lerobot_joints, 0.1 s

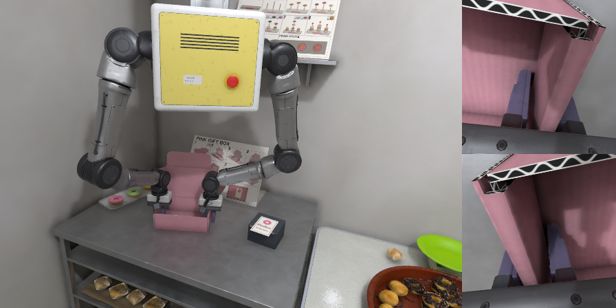R joints 6 19 -76 87 11 -69 87, 178 -49 27, 0 1 -100, 24 97 1, 20. L joints -13 17 -34 89 7 -69 21, 230 165 26, 0 0 -100, 24 97 0, 20. Torso joints 695. Base. Camera -911 87 722, 92 -18 -34, -17 -98 5
{"right_j1.pos": 6.2, "right_j2.pos": 19.3, "right_j3.pos": -76.5, "right_j4.pos": 86.5, "right_j5.pos": 11.2, "right_j6.pos": -69.1, "right_j7.pos": 86.8, "right_grip.pos": 22, "left_j1.pos": -12.7, "left_j2.pos": 17.1, "left_j3.pos": -33.8, "left_j4.pos": 89.3, "left_j5.pos": 7.2, "left_j6.pos": -69.2, "left_j7.pos": 20.6, "left_grip.pos": 22, "t1.pos": 695.1, "forward.pos": 0.0, "left.pos": 0.0, "turn_left.pos": 0.0}

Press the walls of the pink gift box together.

{"right_j1.pos": 6.3, "right_j2.pos": 19.4, "right_j3.pos": -76.6, "right_j4.pos": 86.7, "right_j5.pos": 11.3, "right_j6.pos": -69.3, "right_j7.pos": 86.6, "right_grip.pos": 53, "left_j1.pos": -12.8, "left_j2.pos": 17.2, "left_j3.pos": -33.7, "left_j4.pos": 89.5, "left_j5.pos": 7.3, "left_j6.pos": -69.3, "left_j7.pos": 20.6, "left_grip.pos": 22, "t1.pos": 694.9, "forward.pos": 0.0, "left.pos": 0.1, "turn_left.pos": 0.0}
